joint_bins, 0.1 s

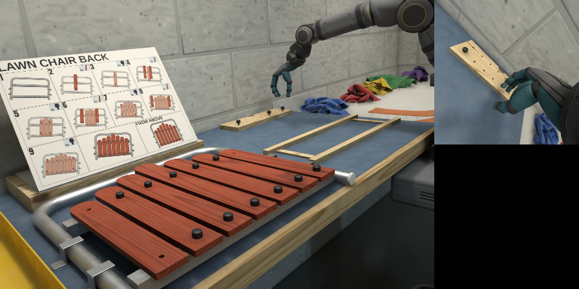R joints -32 22 -30 82 7 42 5, 590 75 104, -1 0 -100, 100 -4 -1, 33, tips 13 17 105, 20 62 105, 5 63 106. Torso joints 428. Base. Camera -163 1063 289, 72 -64 -27, -68 -73 -10

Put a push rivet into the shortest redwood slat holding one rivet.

143 140 132 111 137 133 117 106 128 128 128 128 128 128 128 128 128 128 128 128 128
